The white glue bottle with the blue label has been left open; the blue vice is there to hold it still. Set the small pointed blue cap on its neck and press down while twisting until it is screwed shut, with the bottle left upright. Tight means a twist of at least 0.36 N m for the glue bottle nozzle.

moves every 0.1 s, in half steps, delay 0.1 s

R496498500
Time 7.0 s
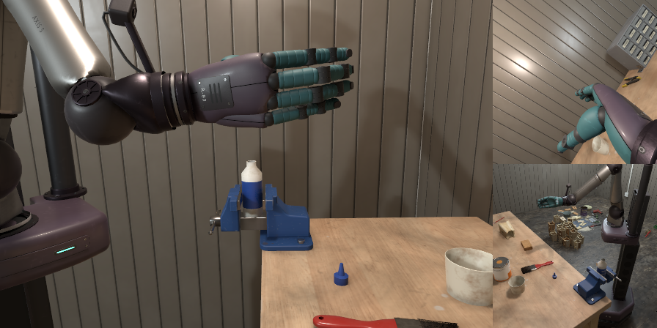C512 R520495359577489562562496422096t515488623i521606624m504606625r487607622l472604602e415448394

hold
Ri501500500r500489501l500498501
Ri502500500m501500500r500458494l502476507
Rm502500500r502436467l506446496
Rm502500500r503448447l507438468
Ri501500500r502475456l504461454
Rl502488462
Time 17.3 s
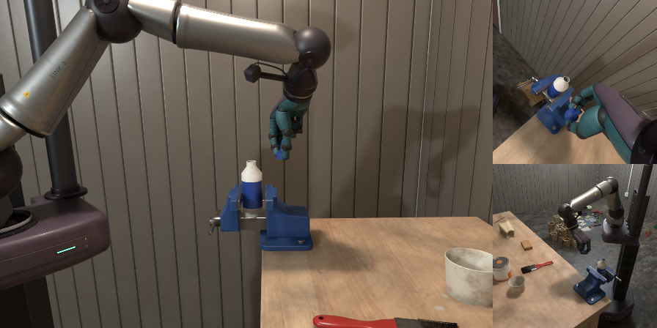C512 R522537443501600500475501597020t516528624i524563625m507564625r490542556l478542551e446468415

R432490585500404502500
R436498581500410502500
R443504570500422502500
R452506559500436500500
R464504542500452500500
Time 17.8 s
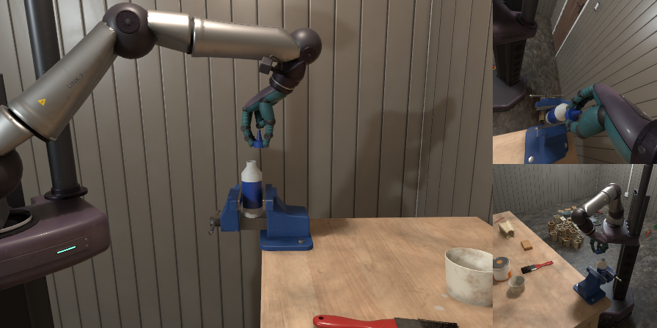C512 R508534461500600500418500557020t516528624i524563625m507564625r490542556l478542551e448474424

R475504531500466500500
R484500516
hold
hold
hold
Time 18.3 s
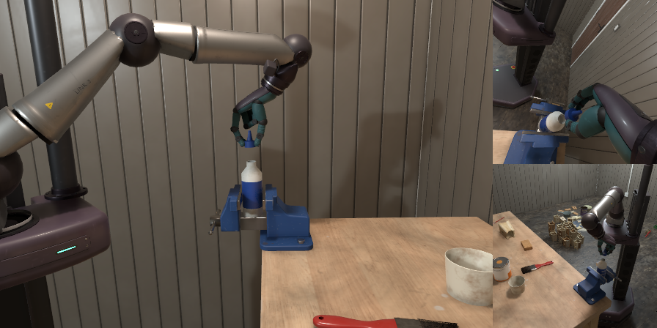C512 R503534467500600500407500537020t516528624i524563625m507564625r490542556l478542551e448477429

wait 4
R498504498500498500500
R500512498
R500524496500494500500
R502534496500490500500
R500538496500486500500
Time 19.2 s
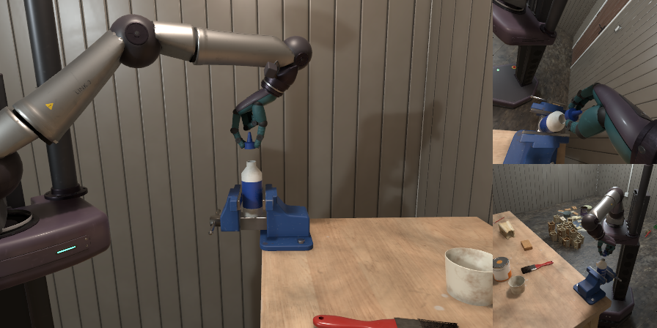C512 R503535467500600500407500536020t516528624i524563625m507564625r490542556l478542551e449478429

R500540496500482500500
R498536498500482500500
R498530498500482500500
R496524500500484500500
R496520500500486500500
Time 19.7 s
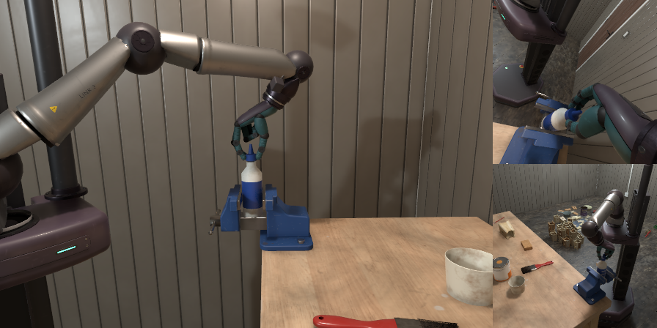C512 R504543467500600500403500525020t516528624i524563625m507564625r490542556l478542551e451481431

R496514500500490500500
R498508498500492498500
R498506498
hold
hold
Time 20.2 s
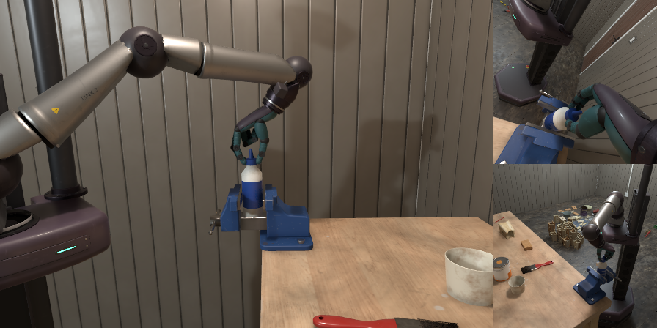C512 R504546467500600500402500518020t516528624i524563625m506563625r490542556l478542551e451483432

hold
R498508498500512500500t502524492i498490497m499489496r500501501l500500501
R498512498500524500500t503535485i497484495m499484493e503492486
R498512498500544500500t504537484i497483494m499483492r500501500
R498514498500562500500t504537484i497483494
R498512498500584500500
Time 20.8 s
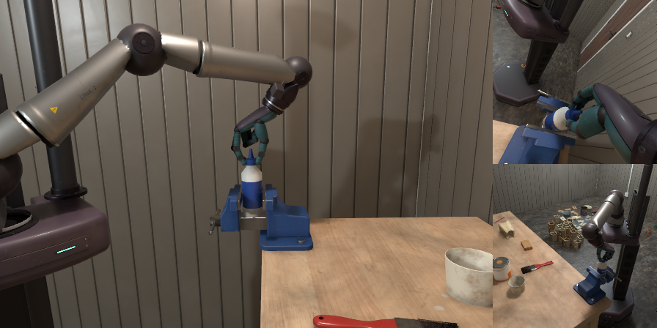C512 R504546467501600500404501527019t515529624i524562625m506563625r490543557l478542551e451481431

R498512498500600500500l501500499
R498512498500616500500
R500512498502628500500
R500512498502634500500
R500512496502636500500
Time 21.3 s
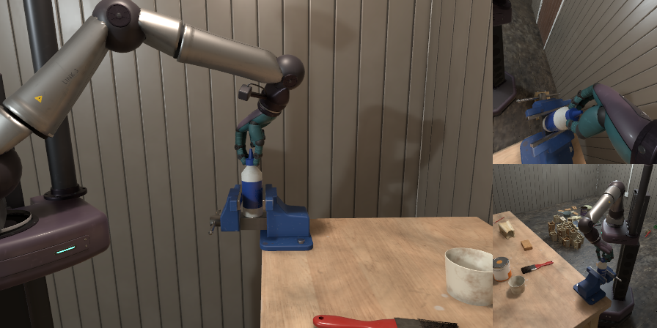C512 R504546467501600500440501580018t515529624i524562625m506563624r490543556l478542551e442469425

R498512496500630500500
R498512496500620500500
R497512494500608500500
R497512494502596500500
R497512494502588500500
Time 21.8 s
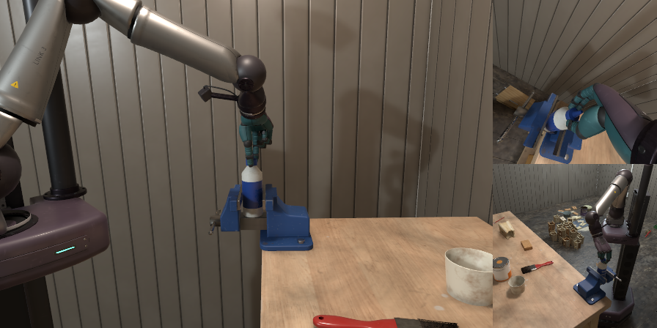C512 R504547467500600499513500599018t515529624i524562625m506563624r490543556l478542551e424457423

R497512494500580500500
R498512496500558500500t506536483i497482493e464488506
hold
R498512496500516500500
hold
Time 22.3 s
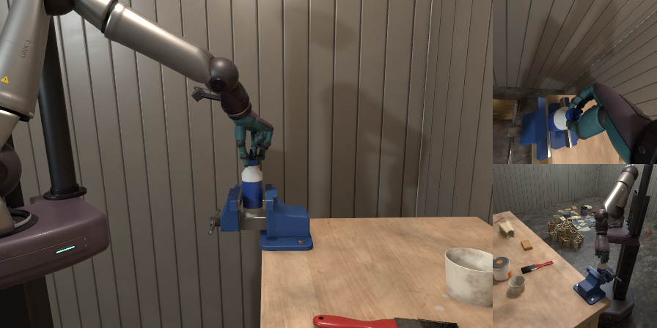C512 R504547467501600500563499578018t515529624i524562625m506563624r490543556l478542551e414453424

hold
hold
hold
R496506496t503519494i498491497m500491497
R496502496t500500501i500499500m500499500
Rt500498500i500502500m500502500
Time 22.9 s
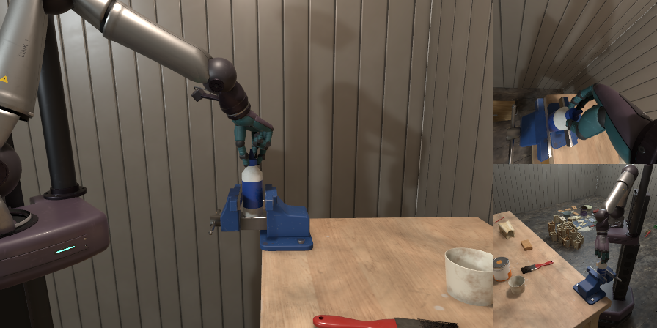C512 R504547467501600501565499576019t515529624i525562625m506563624r490543556l478542551e414453423

Rt500497500i500504500m500504500
R498502496t500492499i500511500m500510500r500499502l500499501
Rt500492500i500512500m500511500r500500504l500498505
Rt500495500i499508500m500507500r500499504l500499504
R498496498i499502500m500502500r500497504l501498504
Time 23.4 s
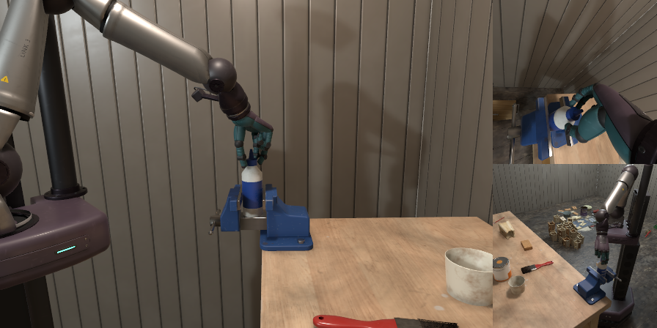C512 R504547467500600500565500576039t515520624i525574625m506574625r490542559l478540553e413453423

R498484498r500497504l501499504
R496464498502500498500r500499505l501499504
R496432496509502491500e474480458
R494406497516506484500r500500502e459472438
R495400494520508482500r500500501l500500501e457470434
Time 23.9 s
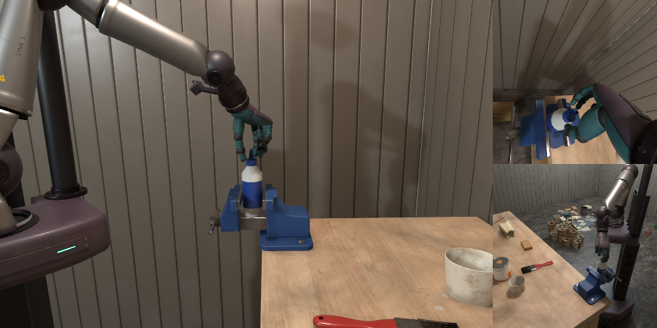C512 R504541467502600502565497576040t515519624i524574625m506574625r490540565l479539559e412451422

R495412494520506482500e460478448
R496442496515504488500
hold
hold
hold
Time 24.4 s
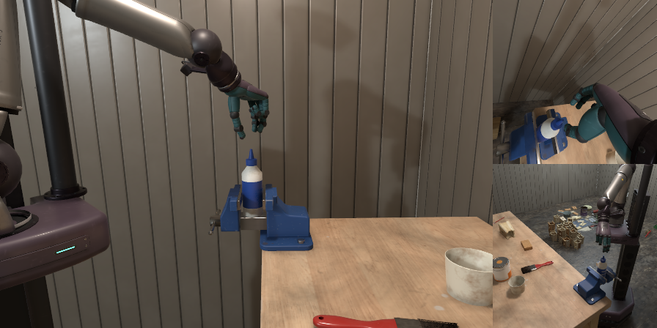C512 R503528467512599513567483572040t515519624i524574625m506574625r490540566l478539560e404447412

hold
hold
hold
R500500498
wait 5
R498500498504504498500
R500500496508510495500
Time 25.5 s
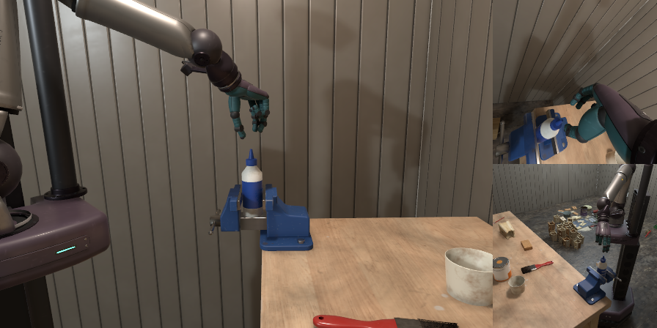C512 R504528467512598513567483572040t515519624i524574625m506574625r490540566l478539560e404447411

R499500492513520493500e493494475
R498500484519530492500e488492463
R495500474523540490500e481490452
R488504459523550488500e473490449
R480508446519556488500e464490447
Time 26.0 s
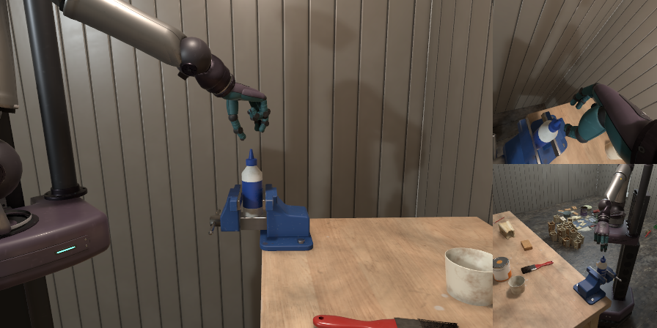C512 R504528465520596521577472557040t515519624i524574625m506574625r490540566l478539560e403446406

R469514429513560489500e458490448
R461518414505562489500e453492455
R452524402499562488500e450494461
R445528397493558491500
R446528401489550493500
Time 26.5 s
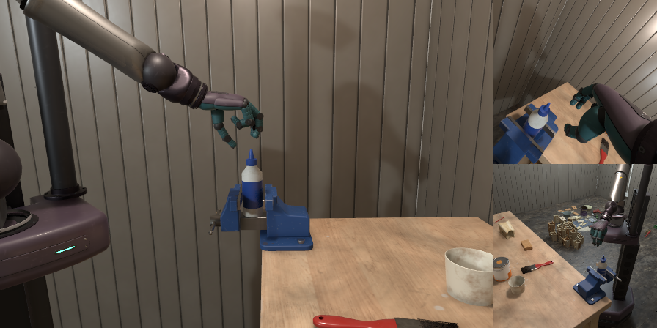C512 R499530450535592516590462521040t515519624i524574625m506574625r490540566l479539560e394444396

R451524415487542495500
R461518434490530497500
R474512458492518497500
hold
hold
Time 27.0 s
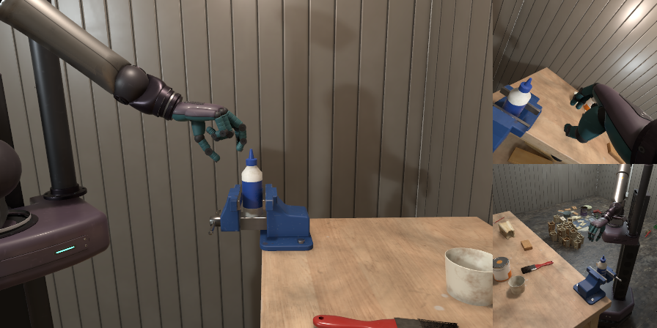C512 R491534435541591501591459501040t515519624i524574625m506574625r490540566l479539560e387444393

hold
hold
R492512501500502502500t500504500i500496500m500496500
R486528501501502506500
R474560505501504512500t500504500i500496500
R463590508502504516500t500503500i500496500m500496500
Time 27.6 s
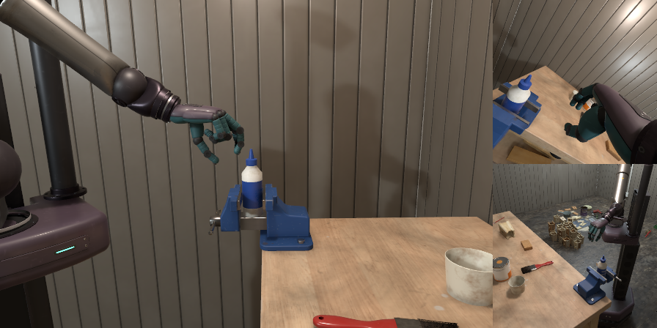C512 R490535435540591500591460501036t515521624i524572625m506572625r490540566l479539560e387444393

R451618511500506520500t500503500i500496500
R447636513500506522500t500503500i500496500m500496500
R451642515500506522500t500503500i500496500m500496500
R459642514500506520500t500503500i500496500m500496500
R471640511502504516500t500503500i500496500m500496500
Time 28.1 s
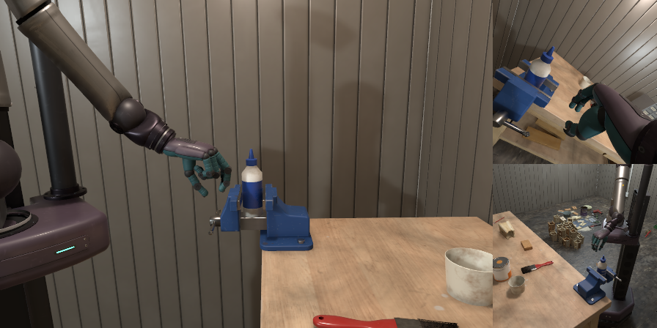C512 R481558437528596499596472497025t515526624i524565625m506566625r490540566l479539560e402445401

R481634512501502512500t500498500i500495500m500496500e631554581
R489624511501500510500i500495500m500496500e625564578
R493612511501500508500i500495500m500496500e610566569
R495588507501500506500i500495500m500496500
R494564503i500495500m500496500
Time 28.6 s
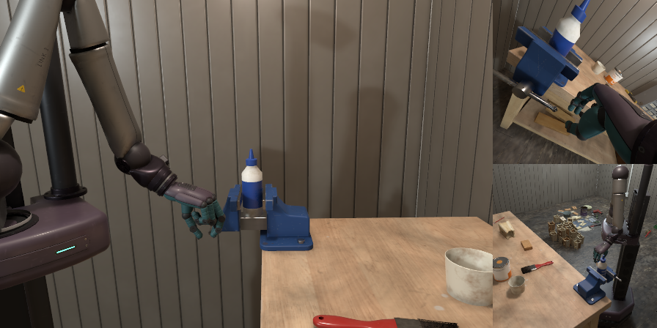C512 R477584440519598499598481495019t515525624i524558625m506560625r490540566l479539560e426455415

R496534500i500495500m500496500
R498516500i500495500m500496500
Rm500496500
Rm500496500
Rt500505500i499498499m500499500
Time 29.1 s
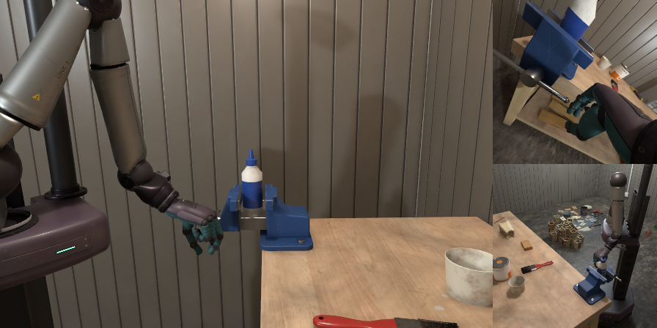C512 R477593440518598499598482495013t515525624i524551626m506554625r490540566l479539560e434461420

Rt501514498i498494498m500496498r500500498l500501498
Rt500506500i499500500m500498500r500500501l501500500
Rt500505501i501501501r500500501
Rt499502501i501503501r500500501l500500501
Rt499504500
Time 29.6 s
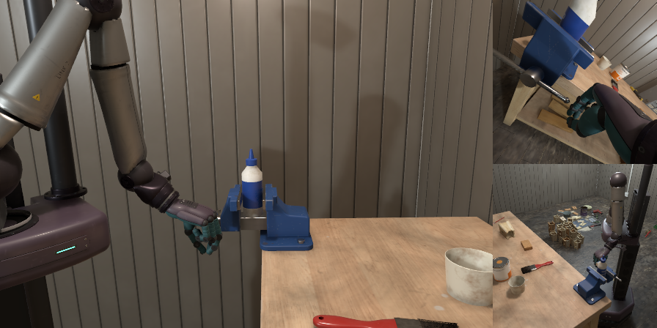C512 R477593440518598499598482495001t516533624i523549625m506550625r490540566l479539559e434461420

Rt500506500
Rt500505500
Rt500505500
Rt500504499i501502501m500499500
Rt501506498i500501500m500498499r500500498l501500498
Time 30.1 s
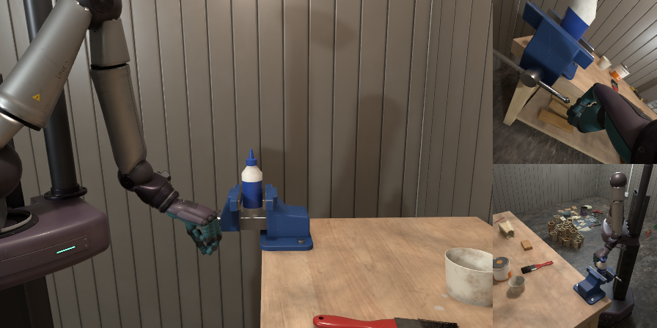C512 R477593440518598499598482495000t515538625i523547625m506550625r490540566l478539559e434461420

R498500504r500500497
R500500516500498500500r500500497l501500497
R499500534r500500497
R502498554r500501498l500501498
R500492560r500501498
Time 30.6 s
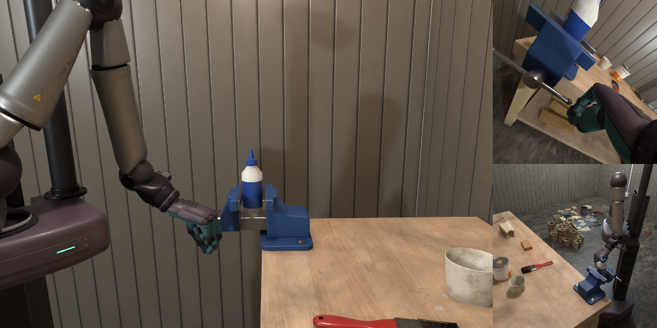C512 R477593442517598499598483495000t515539624i523548625m506549625r490540563l479539557e434461421

R500478556i500498500
R493462549i500496499
R489444533500498496500
R492434519499498494500
R493428515499498494500
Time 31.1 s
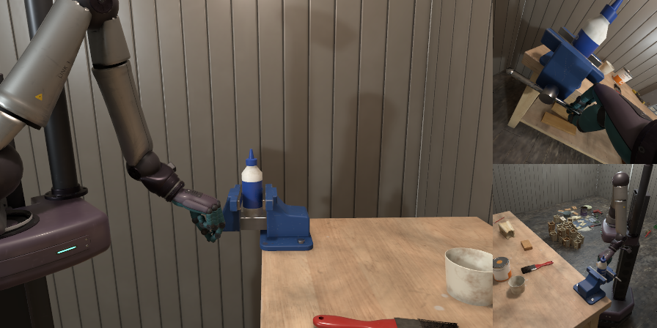C512 R478589451517598499598483495000t515541624i525553626m506550625r490541561l479540555e431460422

R496428522499498494500t501513495i496487495m499493497
R495432533499500494500t503523490i494482493m499489494r500501499l500500499
R496440543499500494500t503527487i493479491m499488493r500501497l500501498
R497446551499500494500t503526488e468488501
R498456555t503524489r500501497l500501498
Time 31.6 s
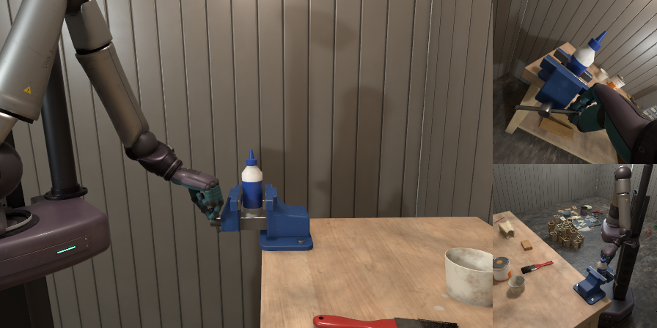C512 R478577455521598499598479495000t516542623i524554627m506547624r490541561l478540555e422454418

R498464557502498496500l500501498
R497474551r500501498
R496480541t504524488l500500498
R493486529
Ri494481492
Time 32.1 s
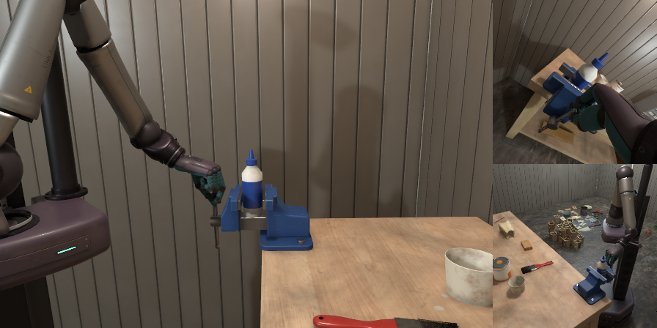C512 R480571465523597498597477495000t515545623i525553626m505546623r490543557l478542552e420454419

Rt502518490
R490496505
hold
hold
Ri496488494
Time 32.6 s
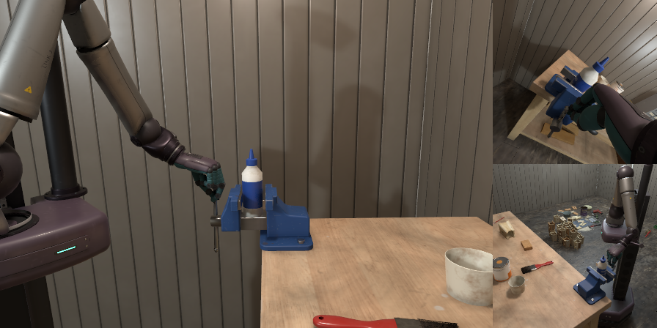C512 R479570467523597499597477496000t515548621i524549625m505545623r490543556l478542551e420454420

R498500504
R499500512i495488494
R498504524t502518491i493486494
R498508540t501511495i495489496m500495497r499501498l500501499
R501514550t500503499i498495498m500499500l500501498
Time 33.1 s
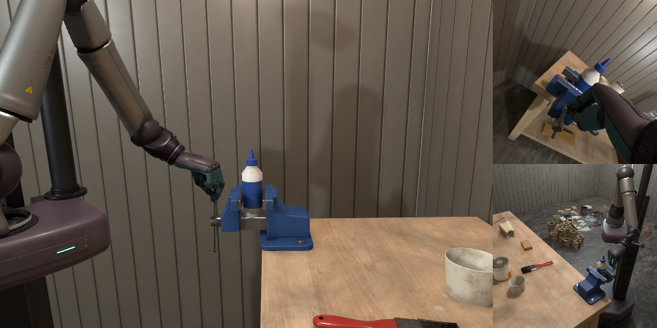C512 R479570469524597499597476496000t515549621i524549625m505545622r490543556l478542551e420454421

R500522558t499495501i499498499m501503502r500501498
R500530556t499495501m500503502r500500501l501499501
R499538550t498495500i500501500m500504502r500499503l501498503
R500544542i500499500r500498504l501498504
R499544532i501502501r500498504l501499504
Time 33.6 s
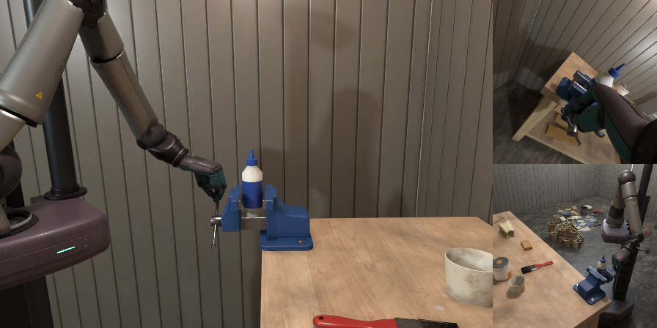C512 R480574478524597499597476496000t515545621i525548625m505545623r490543556l478542550e425459428

R500538522i501499500
R500528516t498496501m499504503
R499518508r500500501
R496512504i500502501m499505503
hold
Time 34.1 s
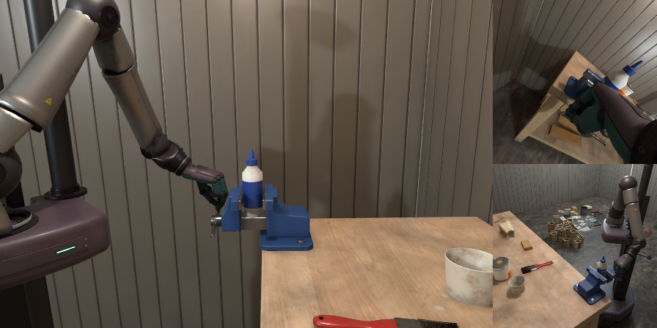C512 R480581483524597499597476496000t516545621i526549625m504546624r490541560l479540554e428464434

hold
Rt498496501
hold
R498504500t498495501i502503501m499505502
R498492500t498491501i502506502m499509503r500500501l500500501
R496474500t498480502i503516503m499520504r500500502l501499503
R496438498498500502500t498475502i501523502m500528504r500501503
